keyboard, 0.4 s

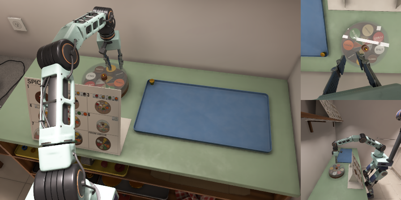R -220 890 915, 1 100 3, -100 1 -7, 42. Base. Camera 1043, -4 79 61, 100 6 0

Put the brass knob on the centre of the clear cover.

> d93 f20 w2 i2 x1
